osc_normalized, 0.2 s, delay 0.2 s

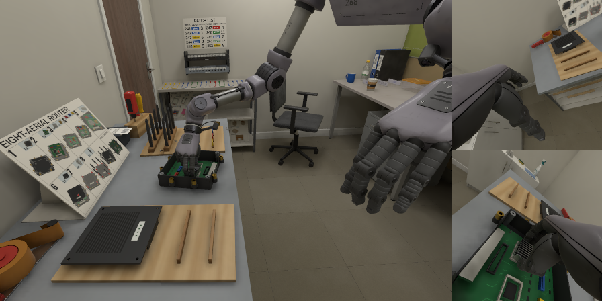R 505 -308 894, 8 4 -100, 70 71 8, 34, tips 14 23 124, 23 71 125, 5 72 124, -12 42 56, -28 39 51. L 472 279 1173, 0 0 -100, -97 26 0, 96, tips 15 12 123, 26 -105 124, 5 -106 125, -16 -106 122, -40 -102 103. Base. Camera 796 379 1366, -47 -74 -47, -83 55 -3

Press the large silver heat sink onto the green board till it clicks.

[0.018, -0.004, 0.027, 0.000, 0.000, 0.000, 0.58, -0.022, -0.163, 0.059, 0.009, 0.096, 0.026, 0.000, 0.087, 0.030, 0.000, 0.000, 0.000, -0.002, 0.002, -0.005, 0.000, 0.000, 0.000, 0.000, 0.000, 0.000, -1.00, 0.000, 0.000, 0.000, 0.000, 0.000, 0.000, 0.000, 0.000, 0.000, 0.000, 0.000, 0.000, 0.000, 0.000, 0.000, 0.000, 0.000, 0.000]
